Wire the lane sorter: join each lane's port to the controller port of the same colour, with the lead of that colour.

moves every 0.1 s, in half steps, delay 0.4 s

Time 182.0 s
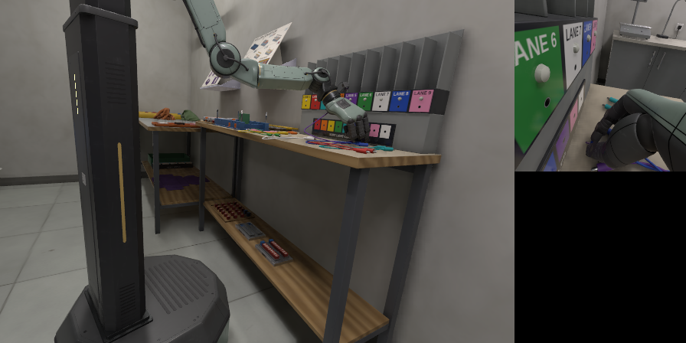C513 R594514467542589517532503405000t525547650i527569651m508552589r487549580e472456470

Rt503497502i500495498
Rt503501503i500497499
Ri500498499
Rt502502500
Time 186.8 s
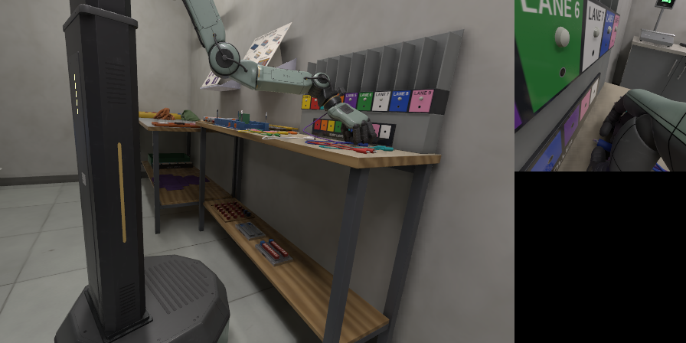C513 R596518469537591520548500412009t523536629i524577630m508552590r486548580e472457469

hold
Ri500495500
Ri500495500
Rt500501500i500495500
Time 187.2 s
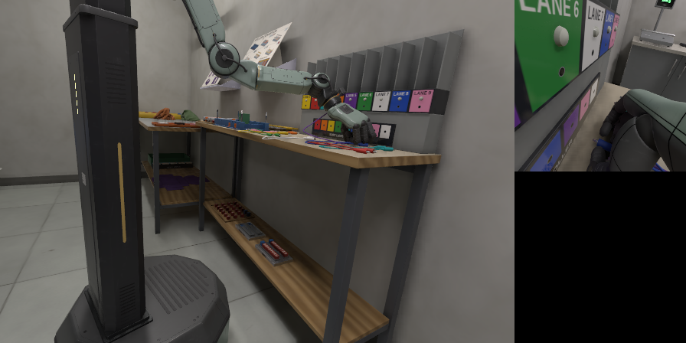C513 R595519469537591520548500412008t522537629i524576631m507553589r486548579e472457469

Rt500503500i501495500
Rt500504500i500497500
Rt500502499i500497499
Rt501505497i501494497m501500497r500500498
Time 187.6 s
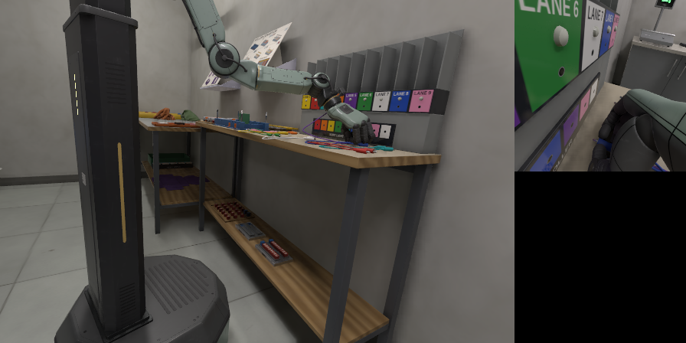C513 R595519469537591520548500412001t522541629i524570631m507553589r486548579e472457469

Rt501508496i502491495m501500496r500500496
Ri502491495
Rt501508496m500500496r500500496
R498504501m500500496r500500497
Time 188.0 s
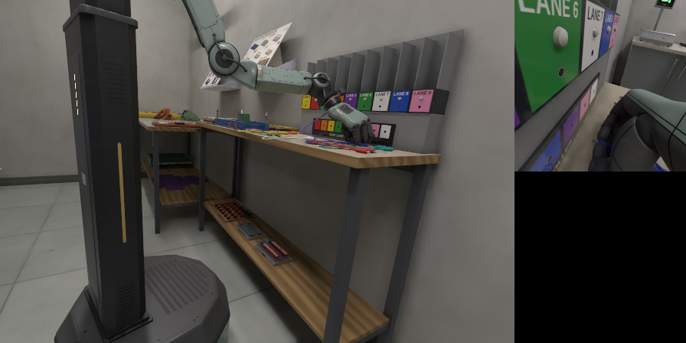C513 R595519469537591520548500412000t522542629i524568631m507553589r486548579e472457469

Rm500500496r500500497
Rm500500496r500501497
hold
Rm500500497r500501497
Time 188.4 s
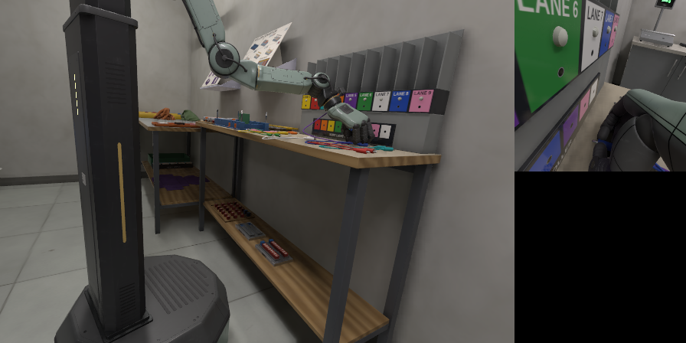C513 R595519469537591520548500412000t522543628i525567631m508553584r486549575e472457469

Rm500500497r500501497
hold
Rm500501498r500501498
hold
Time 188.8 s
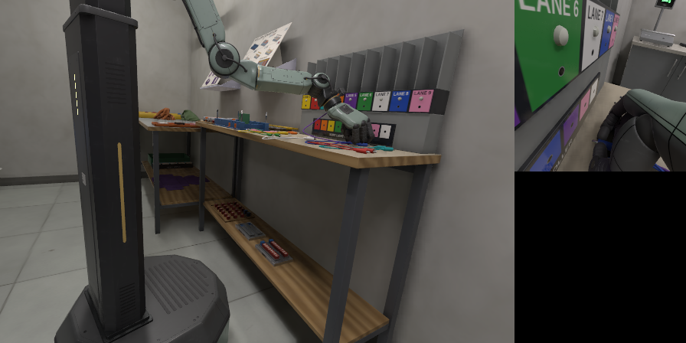C513 R595519469537591520548500412000t522543628i525567631m508553579r486550571e472457469

R497500499
R497486499500498500500
R497470499501498497500t501507497i501493496r500501499
R492456498504496495500t501504498i501495497
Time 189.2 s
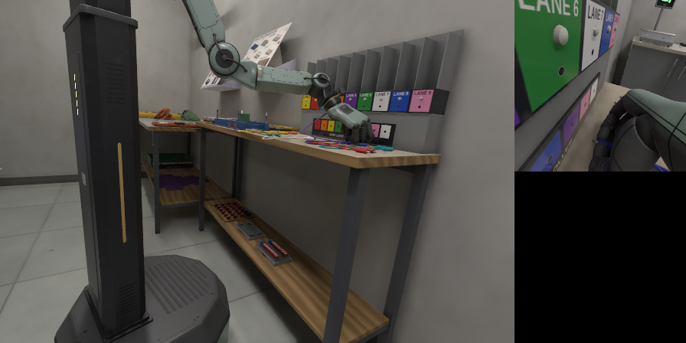C513 R595519469537591520548500412000t522543628i525567631m508554576r486551568e472457469

R485454503504490495500i500496498r500500501
R480468516502482496500m500500501
R477484530501474497500t501505498i501495498r500500501
R475498538502470499500
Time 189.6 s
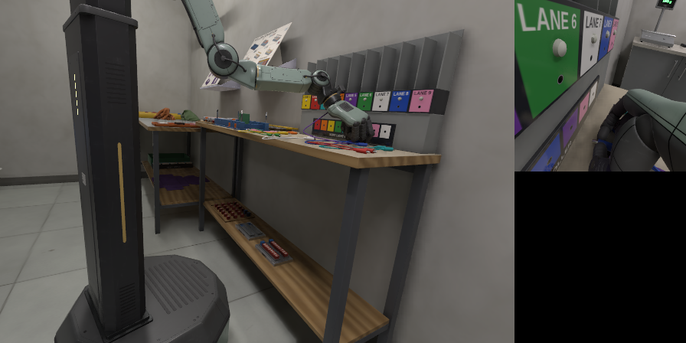C513 R595514469538590521549500413000t522543628i525567631m508554576r486552567e469458468

R474506544500468500500
R474508544500468500500t501506498i501494497m500500499r500500499
R475510541500470500500t501505498
R481522529498476504500t501506498
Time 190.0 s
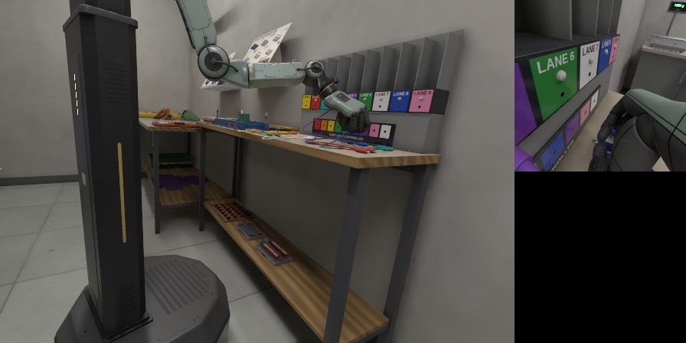C513 R590508474536589529562500422000t522543628i525567631m508554577r486552568e461461467

R488536518498484504500
R494536509497490502500t500504498i500496498
R496530501497494502500m500500501r500500501
R499514498
